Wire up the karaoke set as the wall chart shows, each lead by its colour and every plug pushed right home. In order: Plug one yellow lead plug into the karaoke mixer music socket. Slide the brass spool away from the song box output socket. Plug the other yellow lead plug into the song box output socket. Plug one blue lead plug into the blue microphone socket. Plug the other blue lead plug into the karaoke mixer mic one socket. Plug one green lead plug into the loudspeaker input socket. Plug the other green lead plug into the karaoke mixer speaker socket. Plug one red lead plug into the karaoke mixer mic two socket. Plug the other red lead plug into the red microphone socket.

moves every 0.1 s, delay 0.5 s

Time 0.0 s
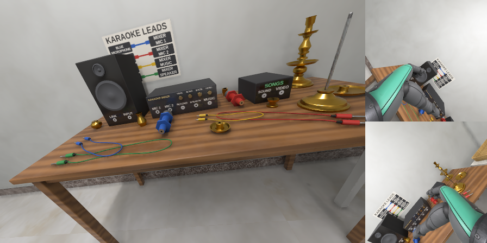C526 R561479277432507573574500568096t515488623i521606624m504606625r487607622l472604602e617549212 L408468267567500574574503433096t515512623i521394624m504394625r487393622l472396602e375553213 E524500

hold
R500498499 L500498499
R499494498e502492492 L499495498e500496495
R499489498e502485485 L499490497501500500500e500492491
R499483496501500500500e501480481 L498485496e500487489
R499480497e500478480 L499482497e499483488
R499478498e498474480 L500478499e498478487
R500474499e497470480 L499474499e497474487
R500471499501500499500e497468482 L499471498500500499500e497471487
R500473499e497470484 L500473499e497472487
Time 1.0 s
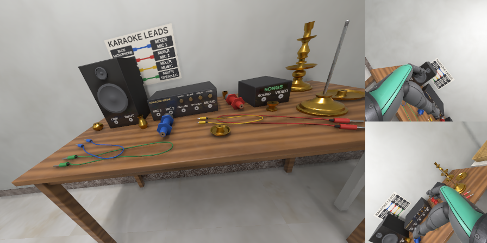C525 R561480278433507574574500567096t515488623i521606624m504606625r487607622l472604602e618549211 L409469268567499574574504433096t515512623i521394624m504394625r487393622l472396602e376555214 E524500

R500477500500500500500e497474486 L500477500e497476488
R500479500e496475487 L500478500e498478489
R500478500e496475487 L500478500e497477489
R500477499e496474486 L500477500e497476488
R500477500e496473487 L499477500e497476488
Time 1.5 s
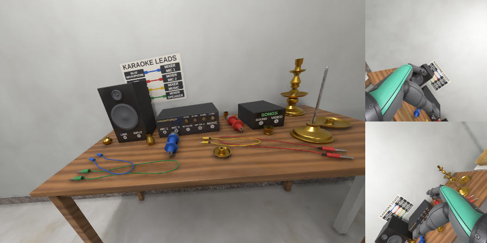C521 R565484285434506575575498566096t515488623i521606624m504606625r487607622l472604602e620553208 L412474277568499573573504432096t515512623i521394624m504394625r487393622l472396602e378560218 E524500

R500477500e496473488 L500477500e497475488
R500479500e496475488 L500478500e497476488
R501478500e496475489 L500478501e497475489
R501478501e496474491 L500477501e497474489
R500478501e496474491 L500478501e497474490
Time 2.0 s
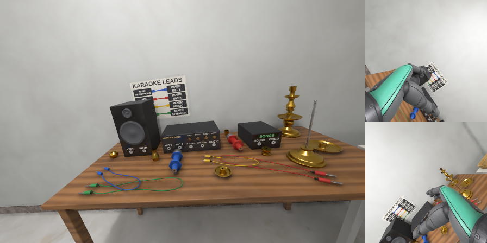C516 R569490292434506575575499566096t515488623i521606624m504606625r487607622l472604602e621557208 L416479286569499572572504431096t515512623i521394624m504394625r487393622l472396602e379565222 E524500

R500479500e496474491 L500477500e497474489
R500478500e496475492 L500478500e497475489
R501479500e496475493 L500478500e497474490
R501480501e497476493 L501479501e497475491
R500481501e497478494 L501480501e497477492
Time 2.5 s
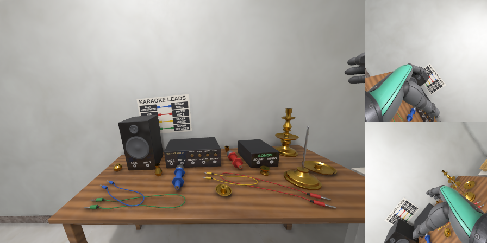C512 R573495301435506576576499565096t515488623i521606624m504606625r487607622l472604602e622559209 L420484296570499571571504430096t515512623i521394624m504394625r487393622l472396602e381567225 E524500

R500482501e497479494 L500482501e498478492
R500480500e497477495 L500480501500499500500e497476491
R501481500e497479495 L500481500e497477492
R501481500499500500500e497479496 L501481500e497477493
R501482501e497478495 L500481501e498477492
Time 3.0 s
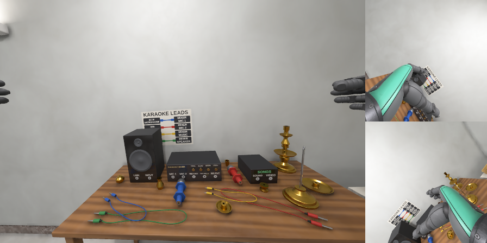C509 R576498307435506576576499565096t515488623i521606624m504606625r487607622l472604602e623562212 L423487302570499571571504430096t515512623i521394624m504394625r487393622l472396602e382569227 E524500

R500481501e497478495 L500480501e498475491
R500479501e497477496 L500478501e497472491
R500479500e497477496 L500478501e497472491
R500480501e498477496 L500479501499500501500e498473491
R501482501e498478495 L501482501e499475490
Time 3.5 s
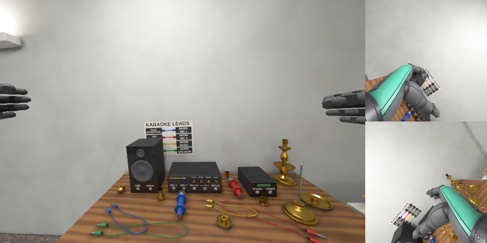C506 R579501313436507576576499565096t515488623i521606624m504606625r487607622l472604602e624562214 L426490309570499571571504430096t515512623i521394624m504394625r487393622l472396602e383568229 E524500

R501485501e498480493 L501484501e500478488
R501490501499500501500e498484493 L501489501e501484488
R500494501e499490496 L500493500e501489490
L500498500e501495495
Le500499499
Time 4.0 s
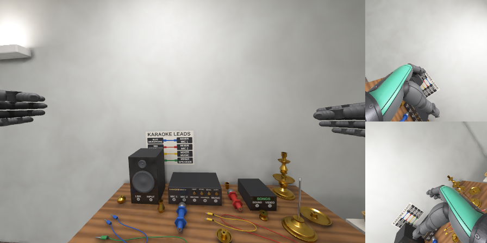C504 R581503318436507576576499564096t515488623i521606624m504606625r487607622l472604602e625563216 L428492314570500571571504430096t515512623i521394624m504394625r487393622l472396602e383567229 E524500

hold
R500498500
R500499499
E499504
E495523
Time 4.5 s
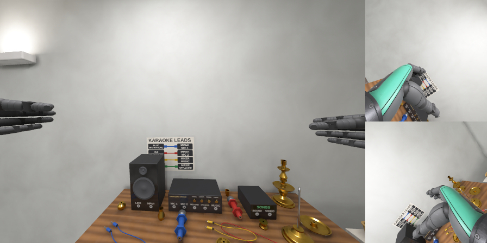C503 R582506320436507576576501564096t515488623i521606624m504606625r487607622l472604602e625564216 L429495317570500571571503430096t515512623i521394624m504394625r487393622l472396602e385567227 E524500

E488554
E480589
E474617
E471629
L500499500 E473622
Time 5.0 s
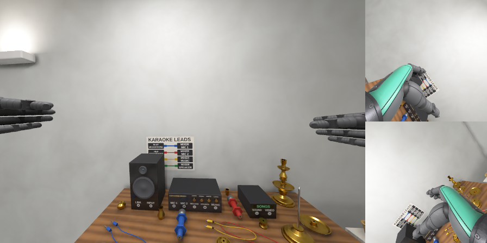C504 R582506320436507576576500565096t515488623i521606624m504606625r487607622l472604602e625564216 L429494316570500571571504430096t515512623i521394624m504394625r487393622l472396602e385567227 E524501

E478598
E486562
hold
hold
hold
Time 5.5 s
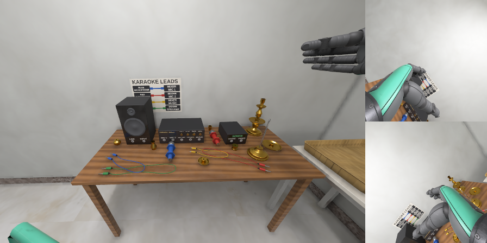C536 R570493330427507567568500574096t515488623i521606624m504606625r487607622l472604602e626551233 L419481307561500580579504439096t515512623i521394624m504394625r487393622l472396602e386554213 E517533

hold
hold
hold
hold
Li499500500m500507500r500502500
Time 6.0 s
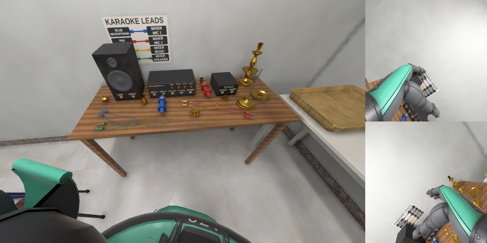C548 R565488335423507564564500577096t515488623i521606624m504606625r487607622l472604602e625546241 L415477305557500582582504443096t515512623i521394624m504394625r487393622l472396602e387549209 E514545

Li497500500m500533494r500520501l501508504
Li495500500m501555473r501551487l503537506
Li495500500m502550457r502562457l507561486
Lm502527461r502541448l506553460
Lr502514463l504526456
Lm500502493r501501487l500503474
Lm500500495l500500492
Lr500500496l501499495
hold
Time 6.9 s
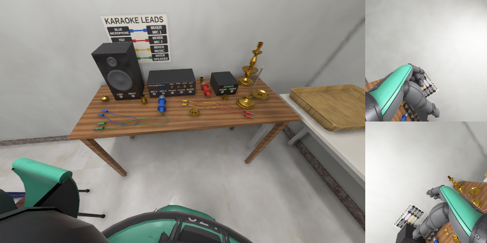C548 R565488335423507564564500577096t515488623i521606624m504606625r487607622l472604602e625546241 L415477305557500582582504443073t515512623i516395624m505453591r489456593l477449599e387549209 E514545

Ri499500500m500490500r500497501 Lr500500498l500499497
Ri497500500m500466493r500476499l501488505
Ri495500500m501445471r501442481l504457504
Ri495500500m502452457r502441455l507438480 Lr500499500
Rm502474462r502464451l505451456
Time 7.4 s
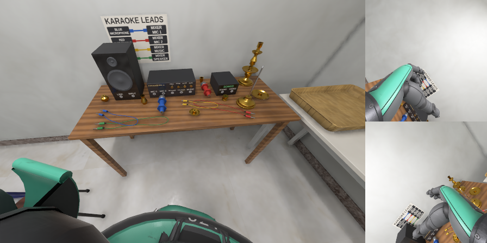C548 R565488335423507564564500577096t515488623i521606624m504606625r487607622l472604602e625546241 L415477305557500582582504443072t515512623i515395624m506456575r490460569l479462562e387549209 E514545

Rm501493480r501490469l503479458
Rm500498493l500499476
Rm500500495r501500498l501500495
Rr501500498l501500498
Rl501500498
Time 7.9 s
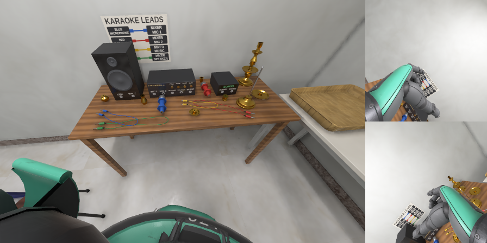C548 R565488335423507564564500577075t515488623i516605624m505551598r488550602l476559604e625546241 L415477305557500582582504443072t515512623i515395624m506456575r490460567l479461559e387549209 E514545

R498500499500499502500r500500498
R495502498499497504500r500500498
R491503497498494507500r500500498
R487503496497491511500r500500498e500504498
R485503494496488515500e500505496
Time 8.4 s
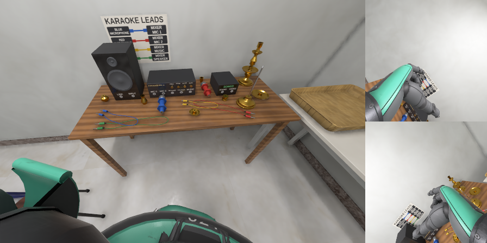C548 R565488335423507564564500577072t515488623i515605624m506544575r490540570l479538562e625546241 L415477305557500582582504443072t515512623i515395624m506456575r490460566l479461559e387549209 E514545

R483503492494486518500e500507496
R482501490493485521500e500508496
R482500488492483525500e499510496
R485497486491482529500e499512494
R489494485490481533500e498513493
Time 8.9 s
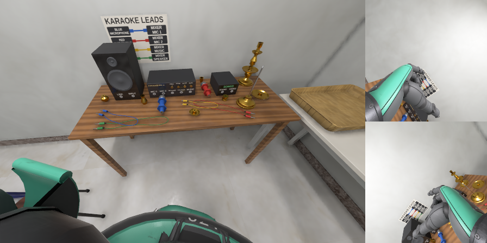C548 R561489334418501558557508581072t515488623i515605624m506544574r490540567l479539560e625548241 L415477305557500582582504443072t515512623i515395624m506456575r490460566l479461559e387549209 E514545

R494491485488481536500e498514492
R500488486486480540500e497514492
R508486488485481543500e497515491
R517486492483482546500e497516490
R526489498481482548500e497516489
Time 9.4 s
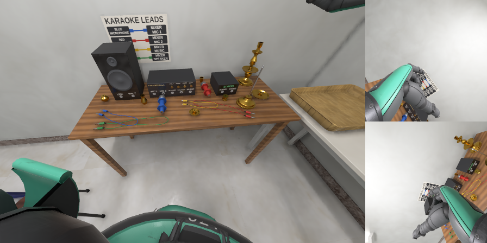C548 R552488328411472535524537590072t515488623i515605624m506544574r490540567l479539560e625552238 L415476305557500582582504443072t515512623i515395624m506456575r490460566l479461559e387549209 E514545

R535494504479483550500e496516488
R543501510477485552500e495517487
R548511514475487554500e494517486
R550522519474488554500
R550533522473490554500e495514485
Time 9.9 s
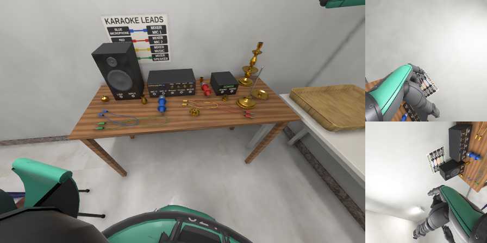C548 R555480321441422523460553575072t515488623i515605624m506544574r490540567l479539560e624559234 L415477305557500582582504443072t515512623i515395624m506456575r490460566l479461559e387549209 E514545

R548546523472491553500e495513484
R544559523470493553500e495512482
R538568519470494552500e495511482
R528573513469496550500e495509483
R519578507469497548500e495508483
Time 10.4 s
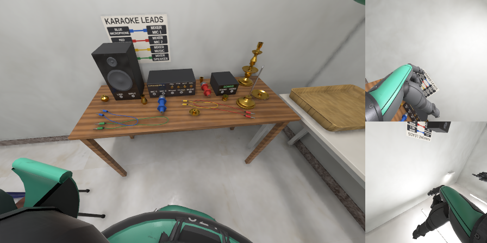C548 R582485329519421558408507539072t515488623i515605624m506544574r490540567l479539560e622567225 L415477305557500582582504443072t515512623i515395624m506456575r490460566l479461559e387549209 E514545

R511578500469498546500e495507483
R508583495468500549500e493510485
R511586491468506554500e488516489
R513584487470512556500e483521494
R510577484472515554500e481522497
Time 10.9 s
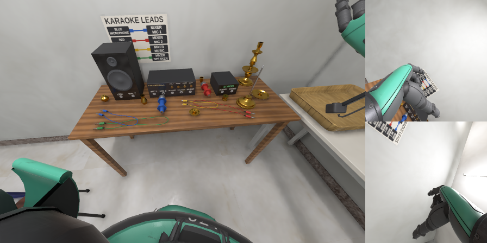C548 R602516339551489585422451540072t515488623i515605624m506544574r490540567l479539560e620571217 L415476305557500582582504443072t515512623i515395624m506456575r490460566l479461559e387549209 E514545

R503568482475516549500e482521498
R498558481477515542500e483518499
R493549481479514536500
R491540482482512531500
R491532484485510525500
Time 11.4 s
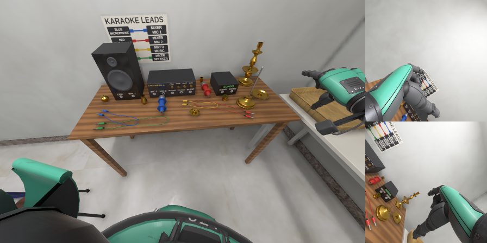C548 R608562336524571566482436575072t515488623i515605624m506544574r490540567l479539560e614579210 L415477305557500582582504443072t515512623i515395624m506456575r490460566l479461559e387549209 E514545

R492523487488507519500
R494516491491505513500
R496509494494503507500
R498503498497501503500
hold
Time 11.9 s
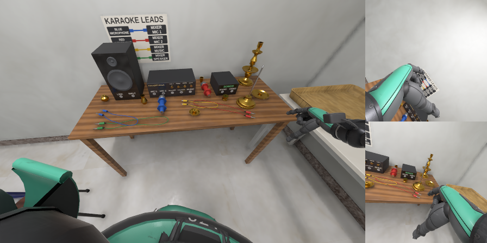C548 R604593324469590532541482590072t515488623i515605624m506544574r490540567l479539560e604589208 L415476305557500582582504443072t515512623i515395624m506456575r490460566l479461559e387549209 E514545

hold
hold
hold
hold
hold
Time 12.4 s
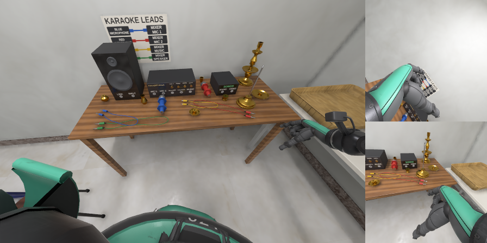C548 R601599320456586524548500588072t515488623i515605624m506544574r490540567l479539560e603590209 L415476305557500582582504443072t515512623i515395624m506456575r490460566l479461559e387549209 E514545

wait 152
R495507503t500503501i500492502 L507497507499502502500e493495510
R490515507500499499500t500508502i500486502 L516494515498504504500e488484518
R484524513499499498500t500511501i500484497 L527491525497506506500e483473528
R479529517499499498500t500512500i500488493 L534489531497508507500e483467535
R476533519499499498500t500509498i500494493 L540488535496509508500e483464546
R476534518499499497500t500509493i500496492 L541490537496510509500e487466555
R480528515t500506493 L542498537496511511500
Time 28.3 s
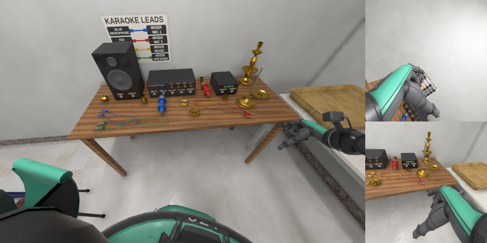C548 R599601321456587524548500588068t515489623i515601625m506544574r490540567l479539560e603590209 L417476307558502581581505442072t515512623i515395624m506456575r490460566l479461559e386548211 E514545

R485521511500499498500t500503493 L540509535495512512500
R492512506t500503495 L535524531495512512500
Rt499504499i500496499m500500499r500501499l500501499 L529534526495512511500
Rt500501498i500500499m500499500l500501500 L523544521496511510500
Rt500501497i500501500 L518549516496510510500
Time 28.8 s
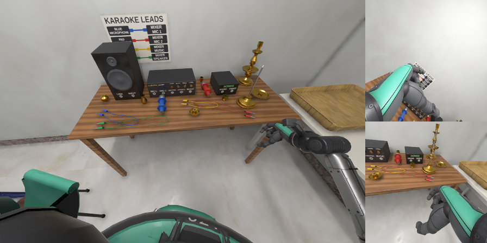C548 R589616330459589521546500589041t516507621i515583616m506544574r490540567l479539560e598594214 L436471323569516571570511430072t515512623i515395624m506456575r490460566l479461559e377532231 E514545

Rt500500497l500500501 L514551514496510510500
L514552513495510510500
Rm500501500 L514552513495510509500
L514552514496509509500
L513552514496509510500
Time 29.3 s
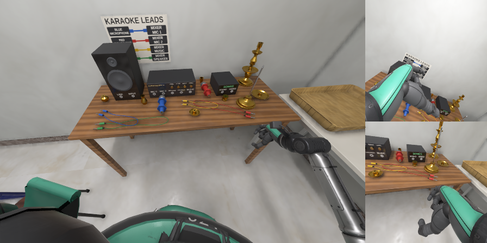C548 R586621332460589521545500589036t515511615i515581613m506543574r490540566l479539559e595596216 L452489336576536553551516416072t515512623i515395624m506456575r490460566l479461559e377528245 E514545

L514552513496510510500e501501515
L514553513495510510500e501502519
L515552514495509509500e501502522
L515552514496509509500e503505526
L515552514496510510500
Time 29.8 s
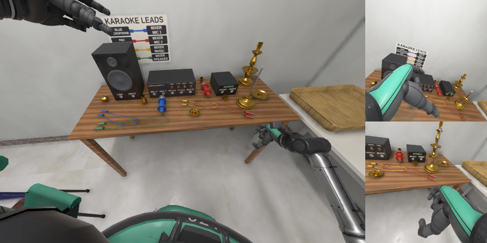C548 R586621332460589521545499589037t515512612i515583614m506544574r490541566l479539560e595596216 L460519343576555534531516406072t515512623i515395624m506456575r490460566l479461559e377526244 E514545

L515552514496510510500
L515552514495509510500
L515552513496509510500
L515552513496509509500
L514551513496509509500
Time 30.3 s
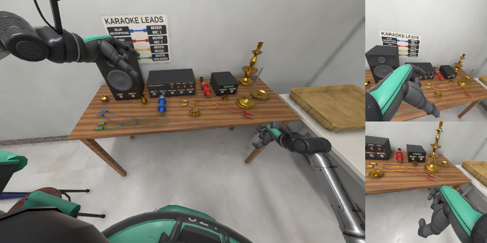C548 R586621332460589521545499589037t515512612i515583614m506544574r490541566l479539560e595596216 L467544349572567518513513402072t515512623i515395624m506456575r490460566l479461559e377528252 E514545

L514548512496509509500
L512540510497507508500
L509530507498505506500
L504516504
L501506501500501501500
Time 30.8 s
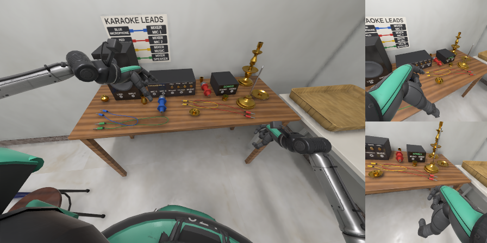C548 R586621332460589521545499589037t515512612i515583614m506544574r490541566l479539560e595596216 L475574355560580499492505400072t515512623i515395624m506456575r490460566l479461559e382535272 E514545

hold
hold
hold
hold
L500499500
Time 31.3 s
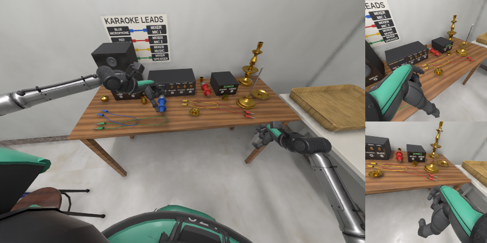C548 R586621332460589521545499589037t515512612i515583614m506544574r490541566l479539560e595596216 L478587358552585491484500401072t515512623i515395624m506456575r490460566l479461559e387540279 E514545

L500498500
hold
hold
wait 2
B502500501
B506500504
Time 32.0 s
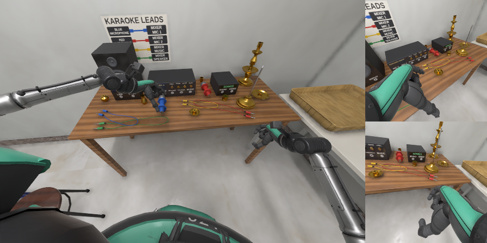C548 R586621332460589521545499589037t515512612i515583614m506544574r490541566l479539560e595596216 L478587358552585492484500401072t515512623i515395624m506456575r490460566l479461559e387540280 E514545

B512501508
L500501502 B518502512
B524502516
B529502519
B533503521
B536504524
B540504527
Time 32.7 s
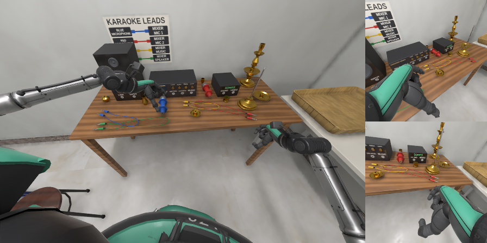C548 R586621332460589521545499589037t515512612i515583614m506544574r490541566l479539560e595596216 L478586359552585492484501401072t515512623i515395624m506456575r490460566l479461559e387540280 E514545

B543504528
B545504529
B546504530
B546505531
B546505530
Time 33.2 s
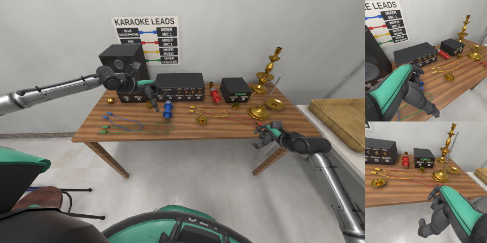C548 R586621332460589521545499589037t515512612i515583614m506544574r490541566l479539560e595596217 L478587358552585492484500401072t515512623i515395624m506456575r490460566l479461559e387540280 E514545

B545504529
B543504528
R500500500 B540504527
B537503525
B533503522
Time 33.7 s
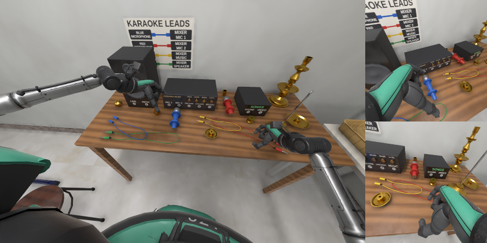C548 R586621332460589521545500589037t515512612i515583614m506544574r490541566l479539560e594596213 L478587358552585492484500401072t515512623i515395624m506456575r490460566l479461559e386540278 E514545

B529503519
B524502515
B519501512
B513501509
B507501505
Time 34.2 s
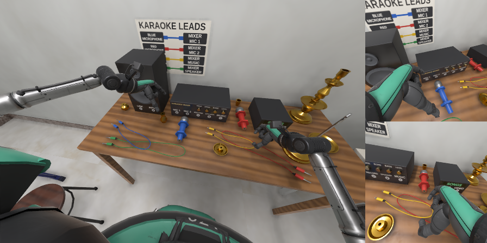C548 R586621332460589521545500589037t515512612i515583614m506544574r490541566l479539560e595596213 L478587358552585491484500401072t515512623i515395624m506456575r490459566l479461559e387540278 E514545

hold
hold
hold
hold
hold
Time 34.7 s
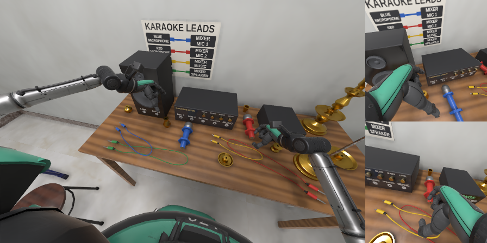C548 R586621332460589520545500589037t515512612i515583614m506544574r490541566l479539560e595596216 L478587358552585491484500401072t515512623i515395624m506456575r490459566l479461559e386540279 E514545

hold
hold
hold
hold
R494501505
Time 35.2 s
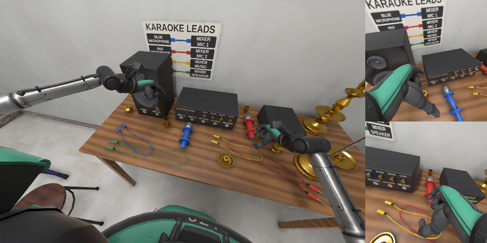C548 R586621332460589521545499589037t515512612i515583614m506544574r490541566l479539560e595596216 L478587358552585492484500401072t515512623i515395624m506456575r490460566l479461559e387540280 E514545

R486503510
R477504516
R471505521
R466506524
R464508526
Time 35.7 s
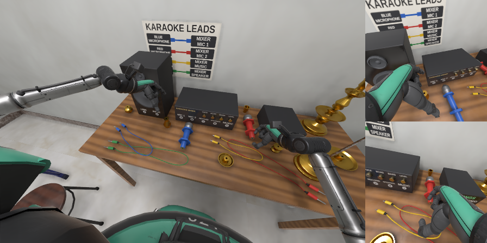C548 R586621332460589521545499589037t515512612i515583614m506544574r490541566l479539560e595596216 L478587358552585492484500401072t515512623i515395624m506456575r490460566l479461559e387540280 E514545

R463509527
R464511525
R472515520
R481518513
R491517507
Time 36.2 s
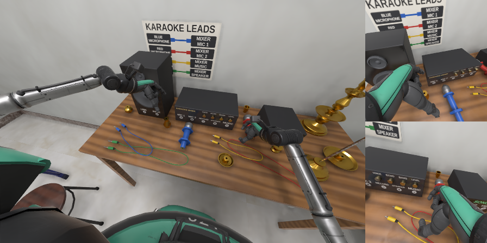C548 R572624342460589520545500589037t515512612i515583614m506544574r490541566l479539560e589599225 L478587358552585492484500401072t515512623i515395624m506456575r490460566l479461559e387540280 E514545

R496516503
R500513503
R501509504i500502500
hold
Ri501504500
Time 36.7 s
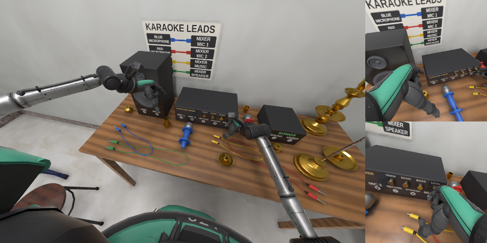C548 R558630352460589521545499589035t515512612i515580614m506544574r490541566l479539560e579601236 L478587358552585492484500401072t515512623i515395624m506456575r490460566l479461559e387540280 E514545

hold
Ri501504499
R501500502499499501500i501504499
hold
Ri500504500
